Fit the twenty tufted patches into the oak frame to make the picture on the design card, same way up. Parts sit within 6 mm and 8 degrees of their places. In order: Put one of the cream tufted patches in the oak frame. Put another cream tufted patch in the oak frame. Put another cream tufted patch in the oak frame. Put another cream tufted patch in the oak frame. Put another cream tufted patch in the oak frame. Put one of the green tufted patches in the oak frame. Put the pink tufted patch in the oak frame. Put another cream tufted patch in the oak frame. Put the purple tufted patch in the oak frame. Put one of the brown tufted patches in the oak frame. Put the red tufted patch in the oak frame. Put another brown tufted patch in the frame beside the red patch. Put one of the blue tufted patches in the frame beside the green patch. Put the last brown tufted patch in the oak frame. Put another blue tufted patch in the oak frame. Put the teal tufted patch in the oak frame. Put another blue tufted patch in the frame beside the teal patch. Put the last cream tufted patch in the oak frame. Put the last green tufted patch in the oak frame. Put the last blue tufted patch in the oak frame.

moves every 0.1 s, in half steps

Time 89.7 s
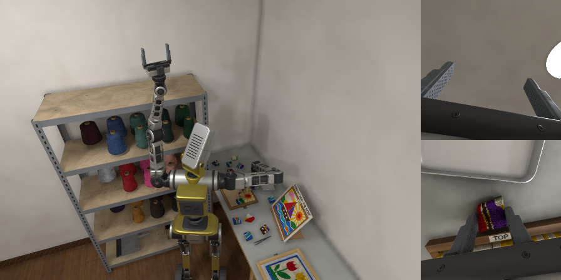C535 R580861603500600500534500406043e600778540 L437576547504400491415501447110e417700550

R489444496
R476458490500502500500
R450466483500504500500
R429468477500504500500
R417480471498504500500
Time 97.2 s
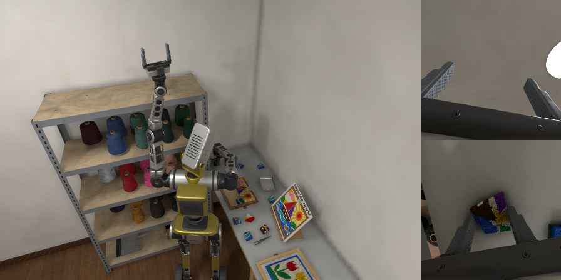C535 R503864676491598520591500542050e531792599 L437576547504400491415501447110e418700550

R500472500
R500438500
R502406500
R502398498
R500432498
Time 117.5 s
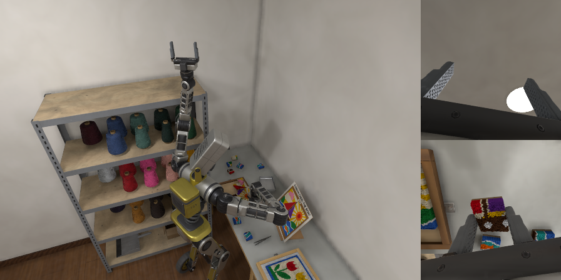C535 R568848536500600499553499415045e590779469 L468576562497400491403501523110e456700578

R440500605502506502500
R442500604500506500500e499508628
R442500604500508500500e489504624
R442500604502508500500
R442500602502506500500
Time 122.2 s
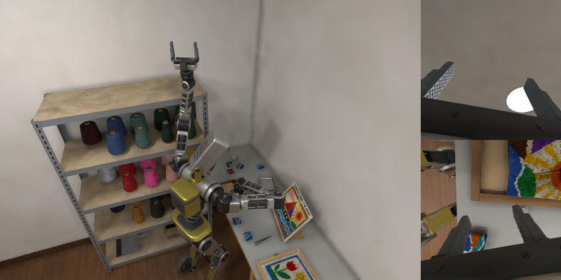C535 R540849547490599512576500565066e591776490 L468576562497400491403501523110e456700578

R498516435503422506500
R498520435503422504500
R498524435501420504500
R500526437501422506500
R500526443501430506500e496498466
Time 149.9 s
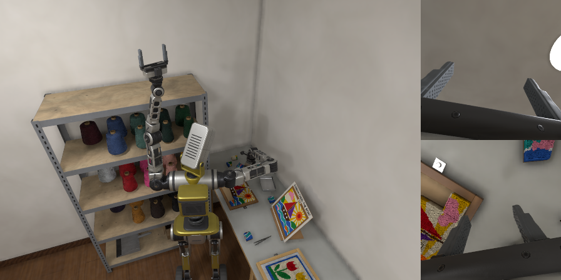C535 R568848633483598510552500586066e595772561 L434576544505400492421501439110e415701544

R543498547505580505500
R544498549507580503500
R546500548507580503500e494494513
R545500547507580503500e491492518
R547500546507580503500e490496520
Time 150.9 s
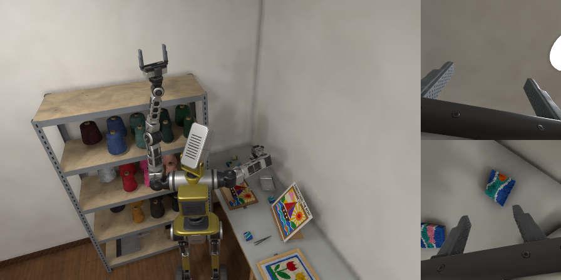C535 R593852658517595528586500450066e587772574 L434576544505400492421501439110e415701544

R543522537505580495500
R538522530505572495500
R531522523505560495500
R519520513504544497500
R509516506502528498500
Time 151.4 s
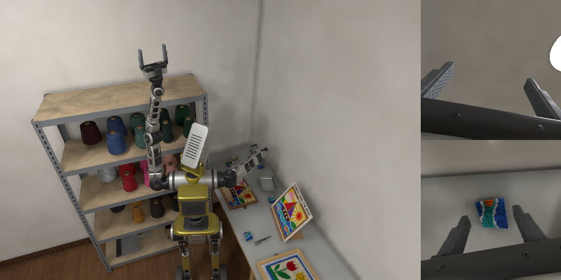C535 R602858664533593517546500411066e575779588 L434576544505400492421501439110e415701544

hold
R500502502500504500500
R500500500500500500500
hold
hold
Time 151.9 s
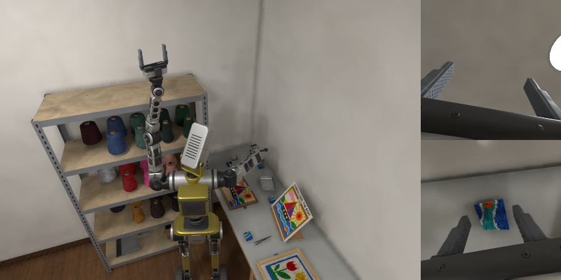C535 R602859665534593516543500410066e573781590 L434576544505400492421501439110e415701544

R498514500500500500496
R498528498
R498528498
R500516500
R500508500
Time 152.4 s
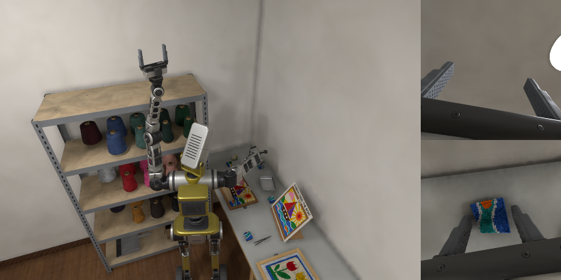C535 R602864665534593516543500410062e571784591 L434576544505400492421501439110e415701544

hold
hold
R500500500500502500482
hold
hold
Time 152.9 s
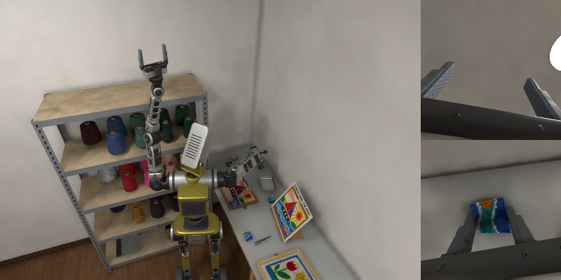C535 R602864664534593516542500409048e571784591 L434576544505400492421501439110e415701544

hold
hold
R500500500500498500495
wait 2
R500470500
R498444500500498500500
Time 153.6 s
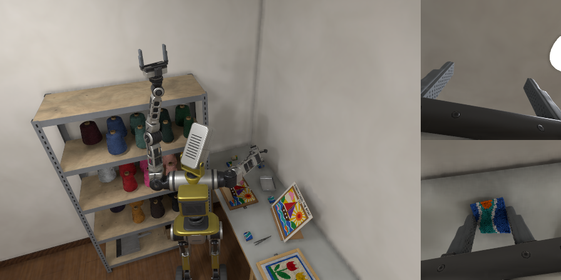C535 R602860665534593517543500410047e572782590 L434576544505400492421501439110e415701544

R495446495500484500500
R488464488500464500500
R477466476500442500500
R462464462498426500500e564462427
R455472453498420500500e557474422
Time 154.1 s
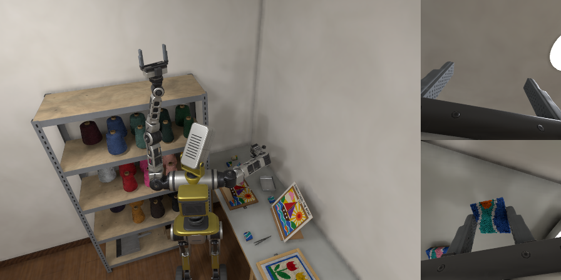C535 R595849658523593530581499441048e586771577 L434576543505400492421501439110e415701544

R450486450500418500500e549490422
R447496447500418502500
R447500443498418502500
R447500443498416500500
R449500442500416500500
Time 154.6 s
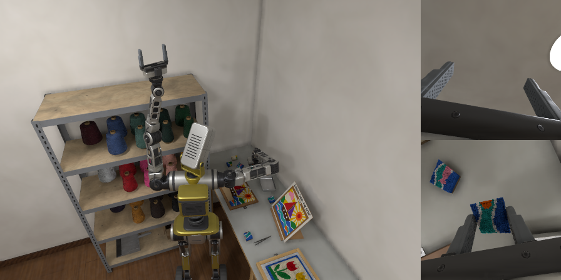C535 R580847643495593537599499517048e596772557 L434576544505400492421501439110e415700544

R448502440498418502500
R448500438498418502500
R448502437500418500500
R449502436500418500500
R451502436498416500500
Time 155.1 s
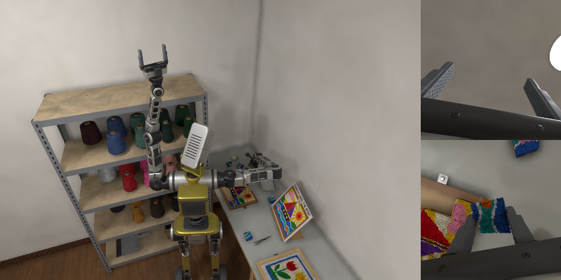C535 R566848625470593522558499582048e599774547 L434576544505400492421501439110e415700544

R451500436498416500500
R453500435498418500500
R453500435500418500500
R453500433500418500500
R455500435498418500500e497496515
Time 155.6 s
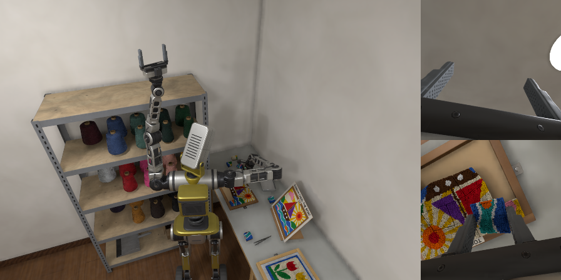C535 R553848607463593494482500598048e599774547 L434576544505400492421501439110e415700544

R458500437498418500500e496494521
R460500436500418500500e494494523
R462500436500418500500e493494526 Le505502495
R462500436500418500500e492494532
R462500438500418500500
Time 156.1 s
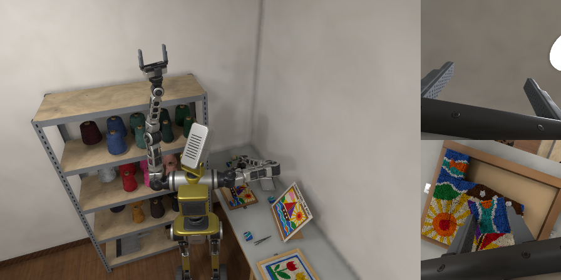C535 R542848589479593470417500556047e597773553 L434576544505400492421501439110e415701544

R462502440498418500500
R463510442498418500500
R465516445500422500500
R471522453500430500500e472498558
R477524464500440500500
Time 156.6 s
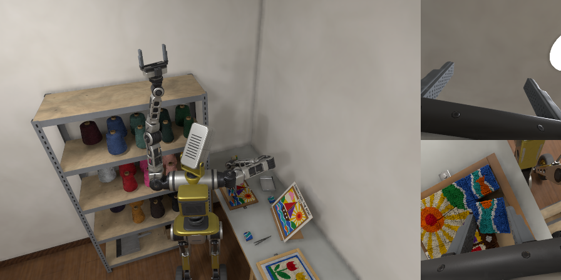C535 R533852575506593463401500485047e591772568 L434576544505400492421501439110e415700544

R486522478500458500500
R494518489498474500500
R497510494500486500500
R500502498500496500500
hold
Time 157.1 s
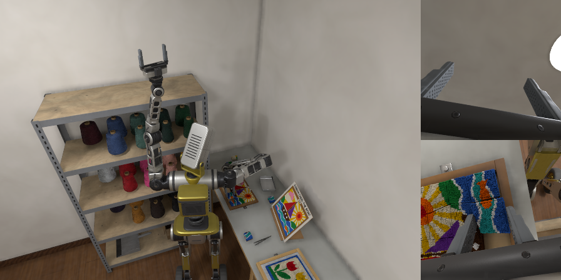C535 R531855572512593464405500468047e587774574 L434576544505400492421501439110e415700544

hold
R500512500502500498500
R502524500503498495500
R504522499
R506516499504500497500
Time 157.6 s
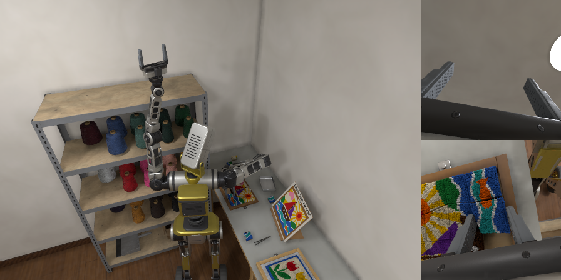C535 R532859572515593466406503467047e586775576 L434576544505400492421501439110e415700544

R504512499506502487500e488518512
R500510500508500478500e474522533
R498506500507500480500
R500502500504500489500
hold
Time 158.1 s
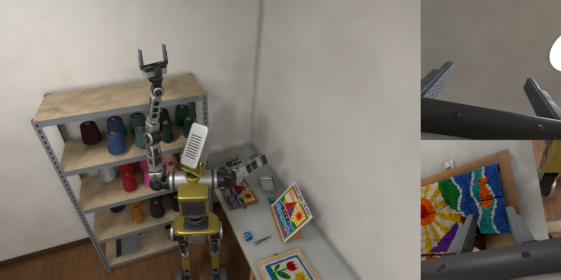C535 R532860572528592471407518468047e581778582 L434576544505400492421501439110e415701544

R500500498
hold
hold
R500500500500500500514
R500500500500500500510
hold
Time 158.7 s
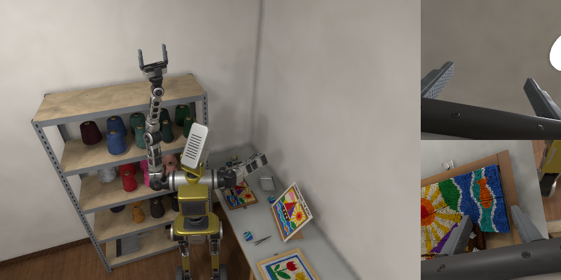C535 R532860572528592471407518468057e581778582 L434576544505400492421501439110e415701544

hold
hold
hold
R494482499493500520500
R491456498488500535500
R496424499493500526500
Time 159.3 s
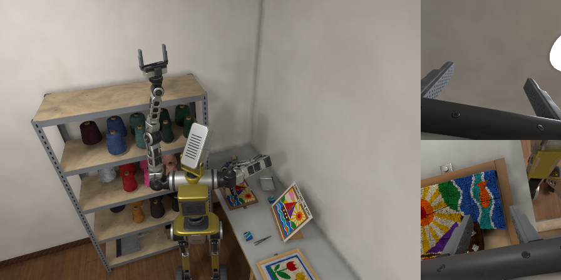C535 R531853572513593466405501467057e587776575 L434576544505400492421501439110e415701544

R498408500
R498438498
R500478498
R502498500
hold
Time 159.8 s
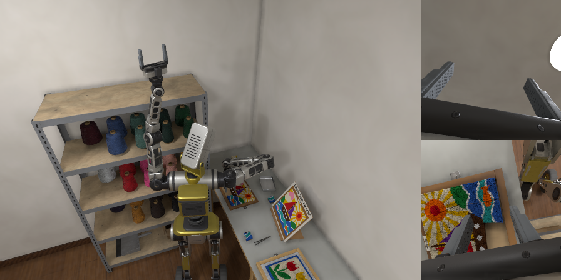C535 R531843572512593466406500467057e590771569 L434576544505400492421501439110e415701544

B500500499
B500500494
B500500486
B500500475
B500500465
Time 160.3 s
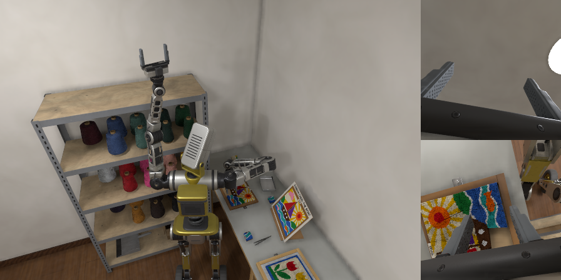C535 R534843568510593465404500473057e592771564 L435576546504400491418501443110e417701547

B500500456
R502500498 B500500447
B500500440
L502500500 B500500434
B500500429
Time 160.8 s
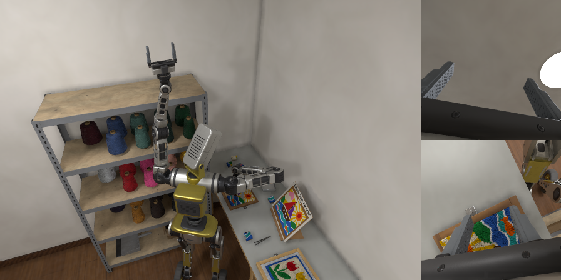C535 R543843552502593464400500495057e600772537 L443576553502400491407501463110e424701557

B500500425
B500500423
B500500422
B500500423
B500500425
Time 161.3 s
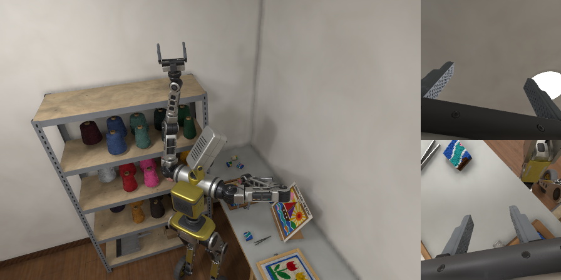C535 R550843529491593465403500525057e600772498 L455576560500400490400501492110e438701569

B500500429
B500500433
B500500439
B500500447
B500500455
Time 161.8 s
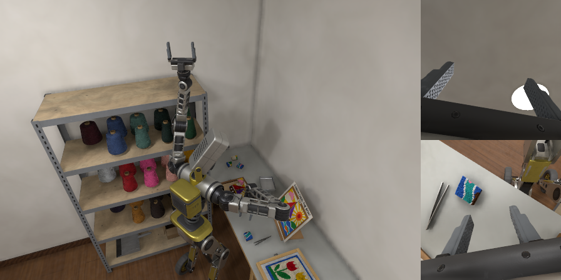C535 R551843510483593468412500547057e591772467 L465576562497400491401501516110e451701576

B500500463
R500500502 B500500473
B500500484
L498500502 B500500494
hold
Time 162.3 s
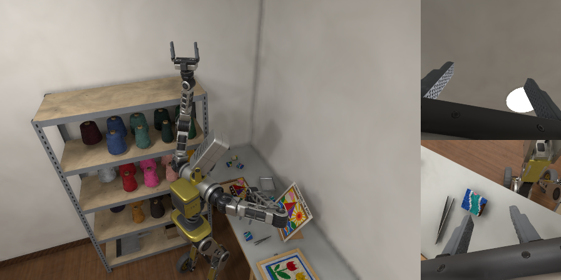C535 R550843505481593469415500553057e586772457 L468576562497400491403501523110e457701577

hold
hold
hold
R513504518502518498506
R530510539505538495500
R548516560507558495500
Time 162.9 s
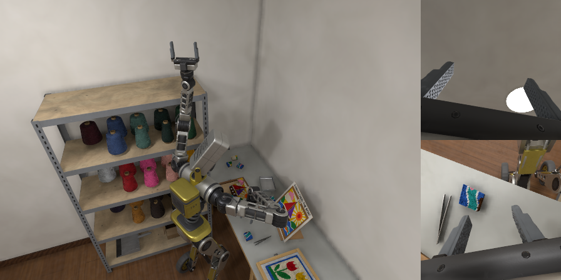C535 R553844509478594474423500564063e586772457 L468576563497400491403501523110e457701577

R561518576509572492500
R566518583506580489500
R569514585506582487500e510498533
R571508586504582487500e511494537
R575502586504582487500e512494543
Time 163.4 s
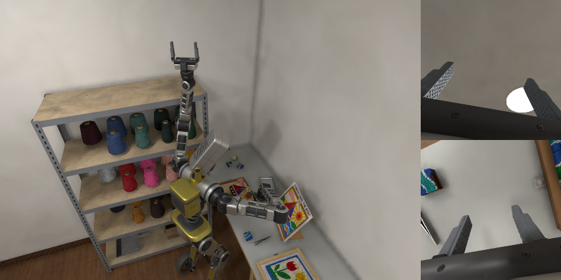C535 R572848531477597496488501599063e589772465 L468576563497400491403501523110e457701577

R575502584501580486500
R574502582497580486500
R574504580495582487500
R574510580494582487500
R572522578492582489500
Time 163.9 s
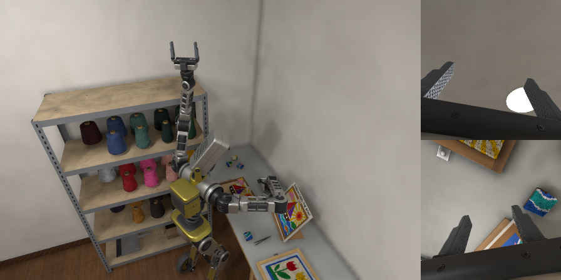C535 R593849554491599506561501579063e591772482 L468576563497400491403501523110e457701578

R568532573492580489500e495510593
R558536562492570491500
R548532550493560493500
R531528533493544495500
R517524517495528497500
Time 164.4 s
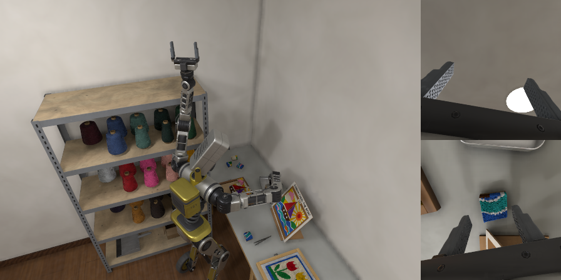C535 R607858569499600501596501529063e588777504 L468576563497400491403501523110e457701578

R507514507
R502504502500504498500
hold
hold
R500510500500498500496
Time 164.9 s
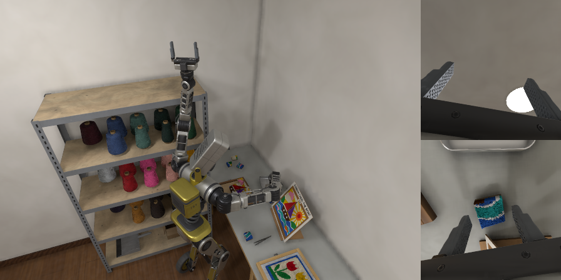C535 R608860570500600500597500523063e588778506 L468576562497400491403501523110e457701578

R498520498
R498520498
R500512500502500500500
R500504500
hold
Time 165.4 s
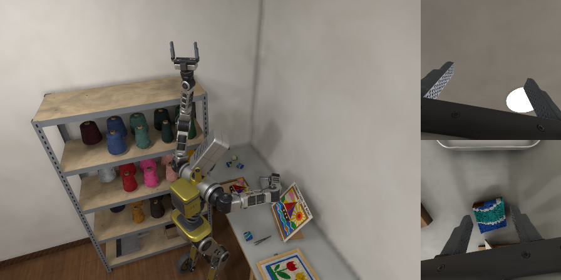C535 R608863570500600501597500523059e588780506 L468576563497400491403501523110e457701578

R500500500
R500500500500500500482
hold
hold
hold
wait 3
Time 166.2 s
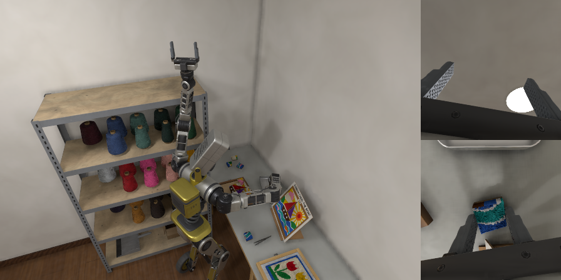C535 R608863570500600501597500523044e588780506 L468576563497400491403501523110e457701578

hold
hold
R500500500500500500496
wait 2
R500472500
R498444500500502500500
R484440503500514500500
R463452507498528500500
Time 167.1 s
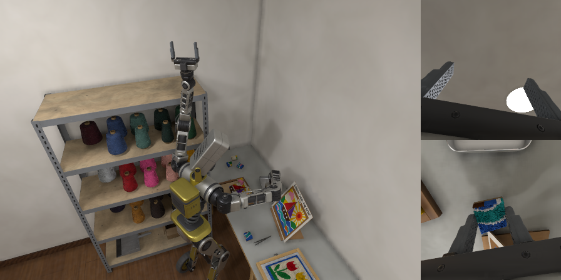C535 R606854570500600501598500519044e589775504 L468576562497400491403501523110e457701578

R431464513498544500500
R402474518500558500500
R386486519500564500500
R382494520500564502500e489480530
R382500520500564502500e485482539
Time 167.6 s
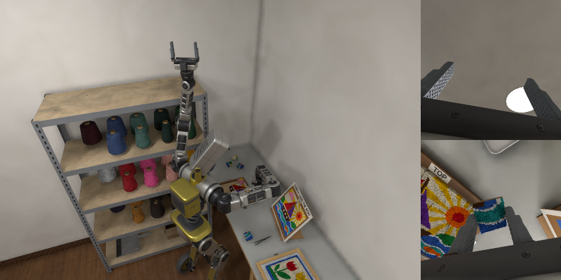C535 R580848575501600500594499467044e587769507 L468576563497400491403501523110e457701578

R382500520500564502500
R382500520500564502500
R382500522500564500500
R382500522500564500500
R384502520500562502500
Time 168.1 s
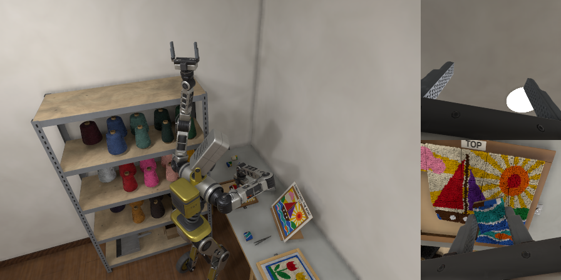C535 R547848581501600500559500419044e580767523 L468576563497400491403501523110e457701577

R399512517500556502500
R419522513500548500500
R447526510500536500500
R471524505500522502500
R488514502500512502500
